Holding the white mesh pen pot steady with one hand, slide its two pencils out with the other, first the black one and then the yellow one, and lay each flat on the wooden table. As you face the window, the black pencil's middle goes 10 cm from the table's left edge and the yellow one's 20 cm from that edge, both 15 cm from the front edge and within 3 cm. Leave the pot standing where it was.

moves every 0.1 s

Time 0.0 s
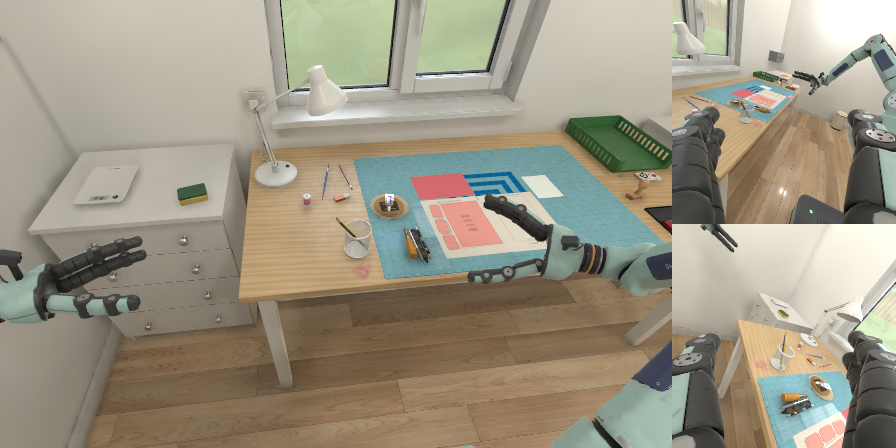C544 R583640382410512541533459585152t500408677i515590678m485590678e623562303 L412621344591510540541470414152t500592677i515409678m485409678e380545270

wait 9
R499500501 L501500501
R495503504499500499500t500504500i500497500m500497500 L508503504501499499500t500496500i500504500m500504500
R489506508499500498500t500507500i500493500m500493500 L516508508501497499500t500493500i500508500m500508500
R482510513498499497500t500510500i500490500m500490500 L527513515502495498500t500490500i500510500m500510500
R477513518496499496500t500510500i500490500m500490500 L536518520503492497500t500490500i500510500m500510500
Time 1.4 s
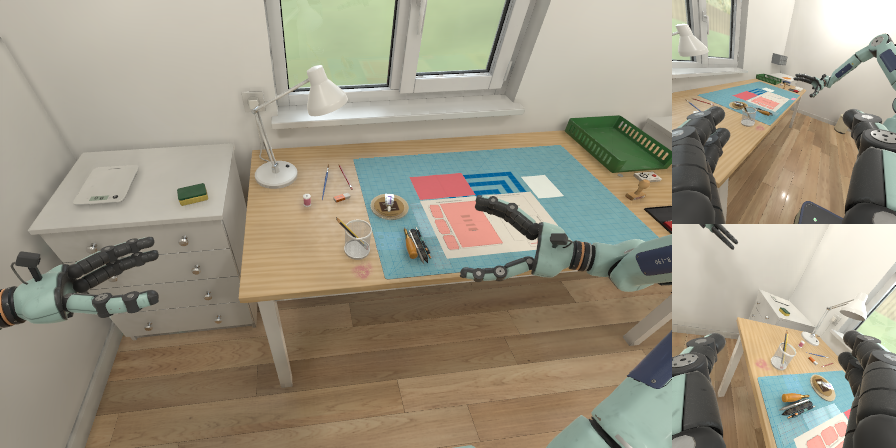C544 R580642385410514541532460586148t500414677i515584679m485584679e621562306 L417623347590509542543471415148t500586677i515416678m485416678e380546273

R475514522495499494500t500509500i500490500m500490500 L542522524503490495500t500491500i500510500m500510500
R475514523495499493500t500507499i500490499m500490499 L543524525504489495500t500493500i500510500m500510500
R475513523495499492500t500506499i500490499m500490499 L543525525504488495500t500494500i500510500m500510500
R476513524494500492500t500506500i500490500m500490500 L543526525503488494500t500494500i500511500m500511500
R478513524493500492500t500507500i500495500m500495500 L542528526502487494500t500493500i500511500m500511500
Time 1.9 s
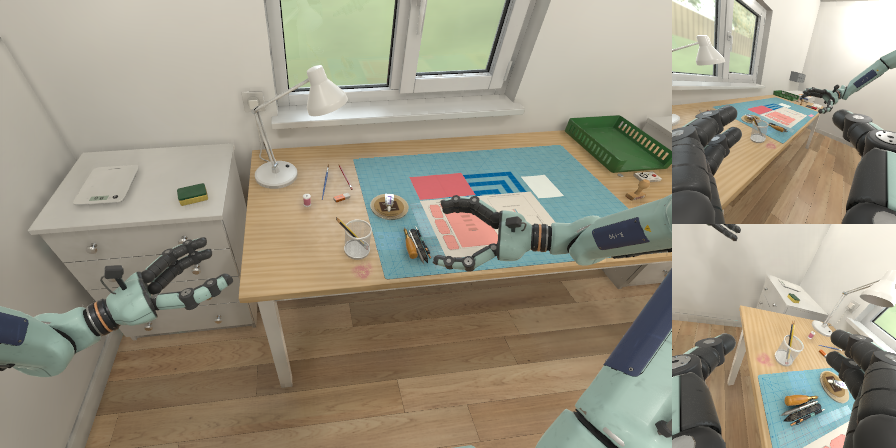C544 R565650398411529536525465590116t500428677i515566678m485566678e614563316 L441636362580495559556471422116t500572677i515434678m485434678e376557288

R478513524493499491500t500508500i500495500m500495500 L541528527501486494500t500493500i500511500m500511500
R479512525494499491500t500500501 L540527527501486494500t500492500i500511500m500511500
R481512524494499491500t500497500i500499500m500499500 L539527527500487494500t500492500i500511500m500511500e509548550
R481512524493499490500t500499500i500499500m500499500 L539528527499486494500t500491499i500511497m500511497e518548552
R481512525493499490500t500505499 L539529528497486494500t500491500i500512492m500512492e528548552
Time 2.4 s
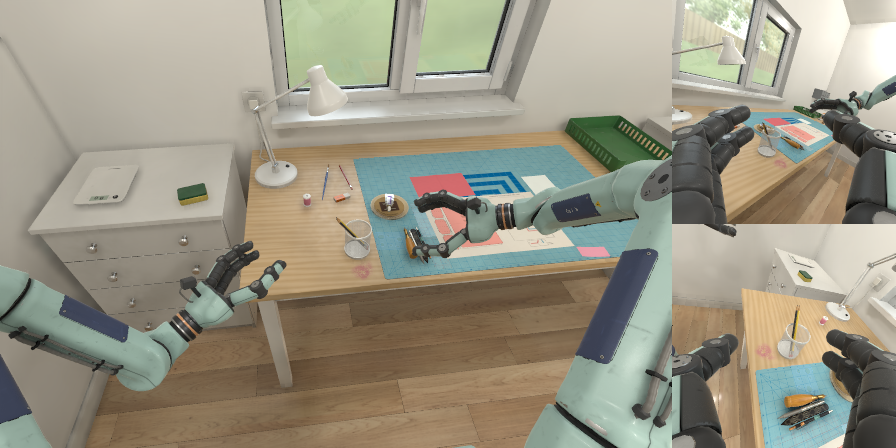C544 R555658410416547529518474595109t500431677i515562678m485562678e603564326 L462650376563486576569465436087t500560677i515451678m485451678e378581313

R481513524493499490500t500512500i500491500m500491500 L539529529496486494500t500491499i500511487m500511487
R482513524492499490500t500502500i500499500m500499500 L538529530496485495500t500491500i500510485m500510485
R482513524492499489500t500501500 L538529531495485495500t500490495i500509490m500509490
R482513525493498489500t500498500i500504500m500504500 L537529532494486495500t500490490i500510495m500510495
R482514524493498490500 L536528533494486496500t500490486i500510499m500510499
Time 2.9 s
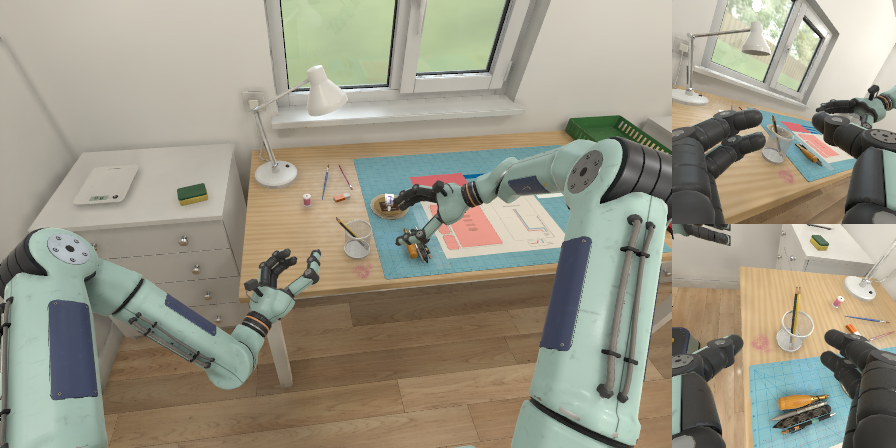C544 R546664422425563519512484598100t500437677i515560678m485560678e589569338 L480664391544487589577455455057t500546674i515467661m485467661e396606335

R482516523493499490500 L536528534494486496500t500490487i500506500m500506500
R482516522493499490500 L535527535493487496500t500490492i500505500m500505500
R482516521493499490500 L533526535493488497500t500492497i500505500m500505500e543528515
R483516518494499492500 L528523533494490498500t500493499e537527510
R485515515496499493500 L523519529495492499500t500495500
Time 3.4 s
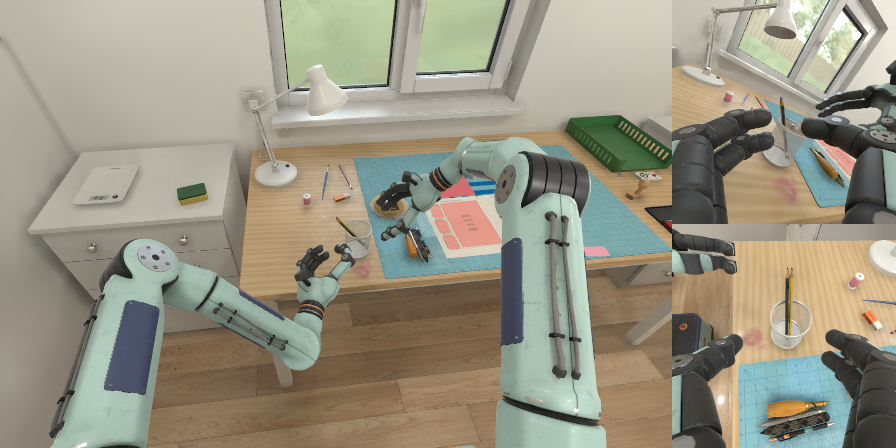C544 R537674434437577506506497600102t500437677i515561678m485561678e573581350 L498680411521495598582446480029t500530659i515478660m485478660e419623344

R490512510497499495500 L516512523497494499500t500494500
R493509506498500497500 L510508516498496499500t500495500
R496505503 L505504509t500499499i500501499m500501499
Lt500497498i500504498m500504498
L499499500499500500500t500498500i500500499m500500499
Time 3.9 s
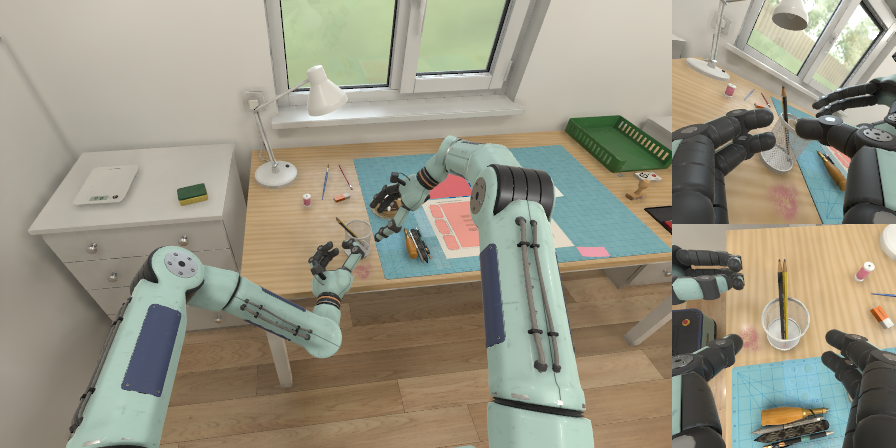C544 R533678437441581503506500600102t500437677i515561678m485561678e568588353 L503684418514497599582444487022t500524658i515480660m485480660e427628345

Li500499501m500499501
L500500500t500500501i500498501m500498501
R499502500 L500500502
R495507501 L500500505
R490514501 L500499509500501500500
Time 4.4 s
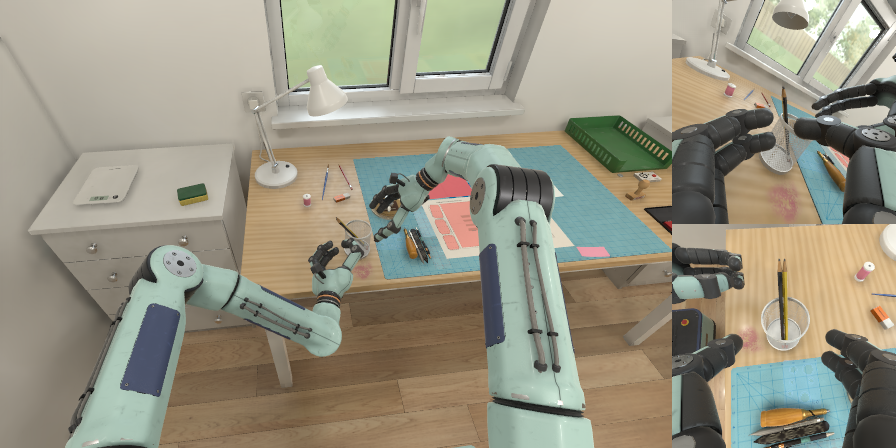C544 R532679437441581504506500600102t500437677i515561678m485561678e567588354 L503684419514498599582444487021t500523659i515479660m485479660e426627345

R485520502500499500500 L500500512500502500500
R482523502 L500499514499502500500
R481526502 L501499515499502500500
R482524501t500505500i500496500m500496500 L502499514499502500500
R485521501t500507500i500495500m500495500 L501500511
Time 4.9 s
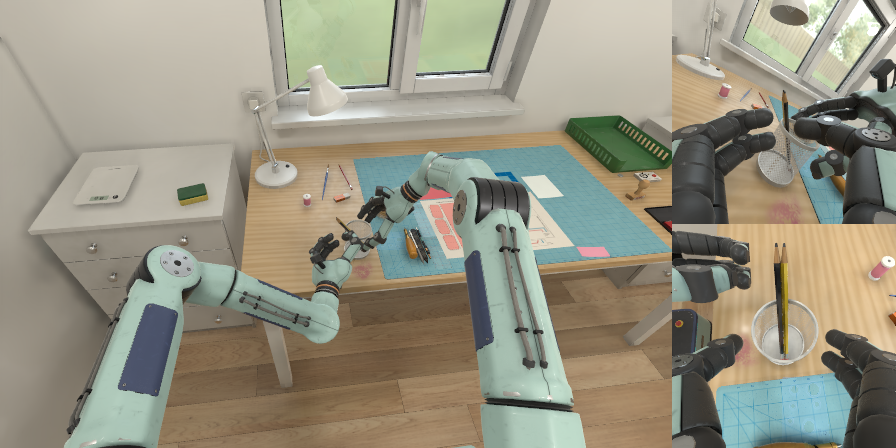C544 R524690438441581503505500600102t500437677i515561678m485561678e563597356 L504684425517499599582444485021t500523659i515479660m485479660e425627345

R487517501i500495500m500495500 L501499509500501500500
R491512501t500502500i500496500m500496500 L501499506
R494508500t500501500 L501500504
Rt500501500
Rt500500499i500497500m500497500
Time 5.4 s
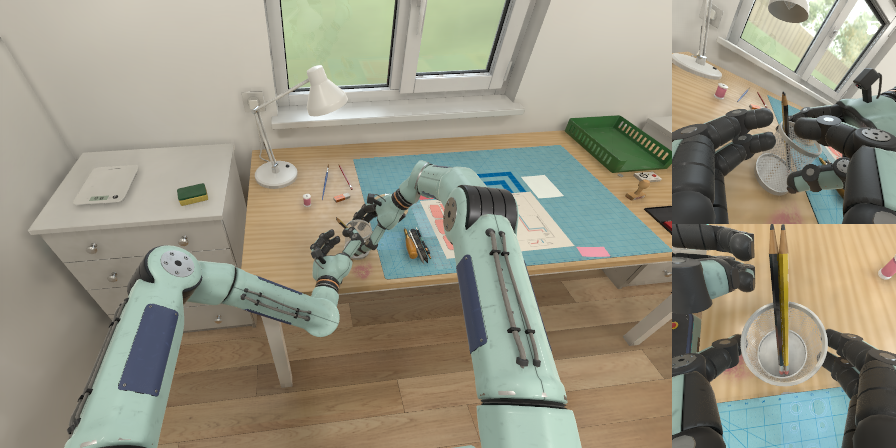C544 R519698439441581503505500600089t500443677i515555678m485555678e561601357 L505684429518499598581444484021t500523659i515479660m485479660e426627345

Rt500499500i500499500m500499500
Rt500502500i500497500m500497500
Rt500506500i500494500m500494500
Rt500510500i500491500m500491500
Rt500511500i500489500m500489500
Rt500505500i500495500m500495500
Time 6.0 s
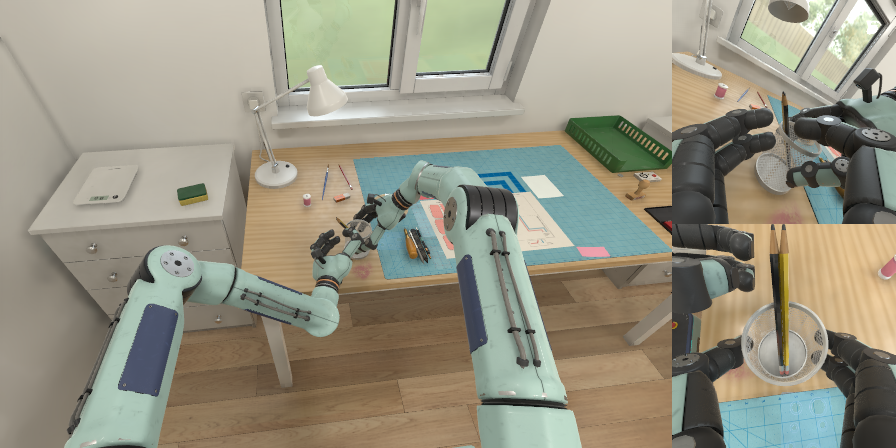C544 R519697439441581503505500600075t500450677i515547678m485547678e561601357 L504684429518499598581444484021t500523659i515479660m485479660e426627345

Rt500501500i500499500m500499500
Rt500504500i500498500m500497500
Rt500508499i500495499m500495499
Rt500509499i500494499m500494499
Rt500509499i500493499m500493499
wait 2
L502499506
L503498513
L504498517e502505500
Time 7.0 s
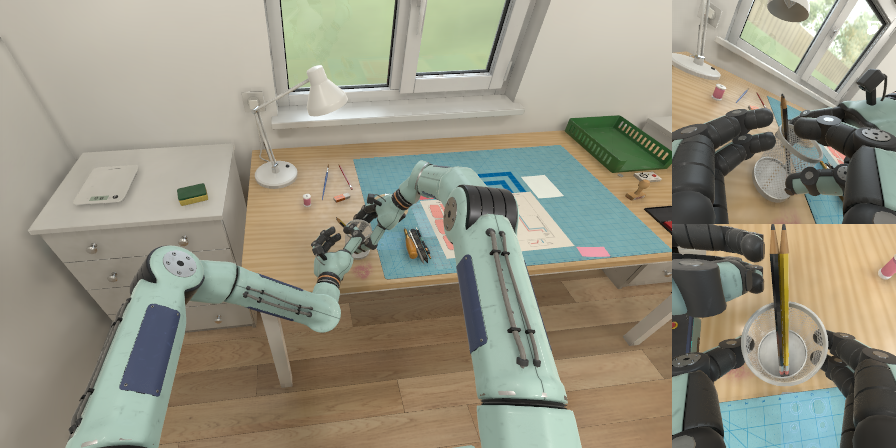C544 R519697439441581503505500600072t500451677i515545678m485546678e561601357 L505683432518499598581444484021t500523659i515479660m485479660e427627345

L504499517t500498500i500502500m500502500
L503500514i500501500m500501500
L502499510t500496499i500502499m500502499
L501500505t500500499i500501500m500501500
Lt500499499i500502499m500502499
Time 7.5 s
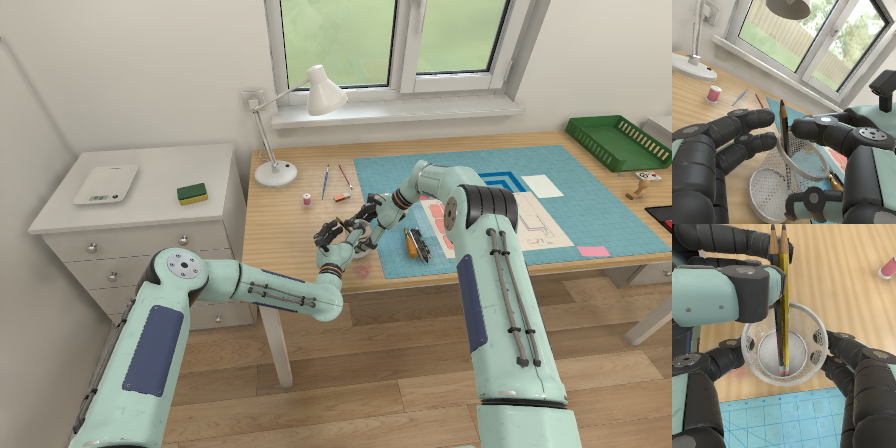C544 R519697439441581503505500600072t500451677i515545678m485546678e561600357 L507683438518499598581444484017t500520658i515481660m485481660e428629345

Lt500500501i500501501m500501501
Lt500499500i500501500m500501500
Lt500500501
Lt500496500i500504500m500504500
Li500505500m500505500
Lt500495500
Lt500496500i500505500m500505500
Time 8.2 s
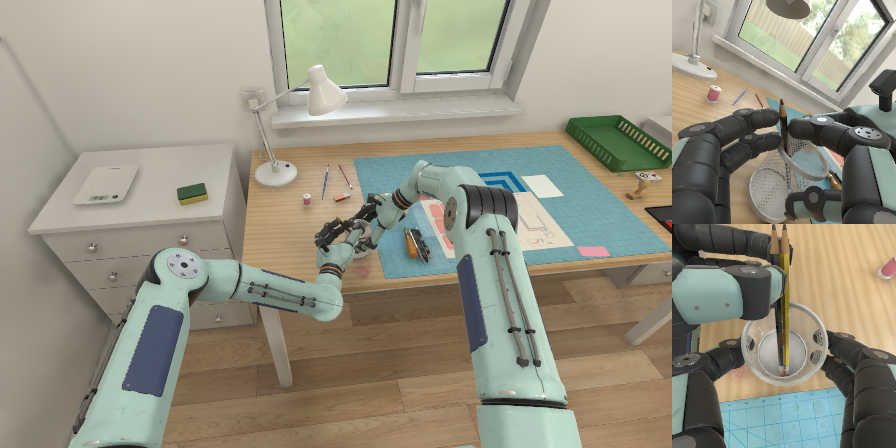C544 R519697439441581503505500600072t500451677i515545678m485546678e561600357 L507683438518499598581444484007t500516658i515486660m485486660e428629345

Lt500497500i500505500m500505500
Lt500502500i500500501m500505500
Lt500500499i500501499m500500499
Lt500497497i500502498m500500498
Lt500494497i500503498m500501498
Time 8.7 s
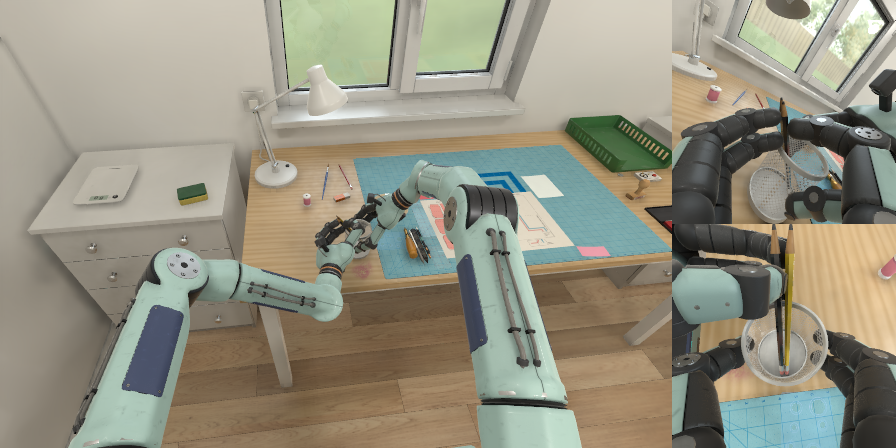C544 R519697439441581503505500600072t500451677i515545678m485546678e561600357 L507683438518499598581444484004t500515658i515488660m485488659e428629345

Lm500502499
L500499500i500503498m500503499
L497496500i500504498
L494491499
L490485499
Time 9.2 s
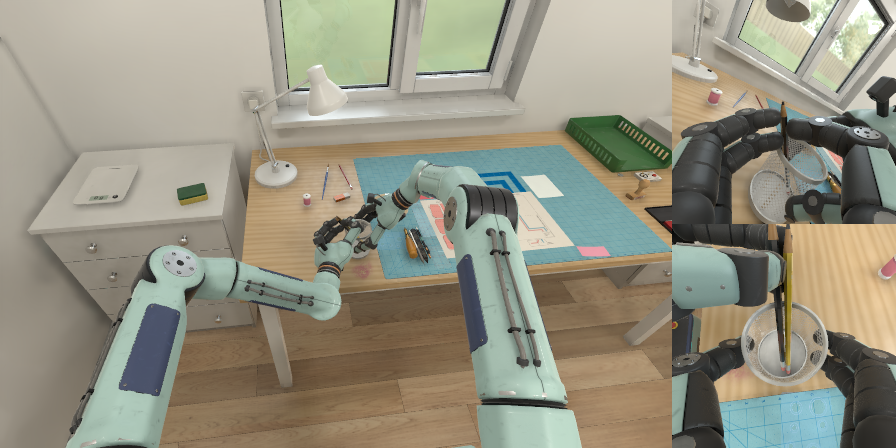C544 R519697438441581503505500600072t500451677i515545678m485546678e561600357 L505681438518499598581444484003t500514658i515488660m485489659e427627345

L487479499
L484473499
Re500500501 L482467498e479474496
L482464498e478472494
L482463499e480471493
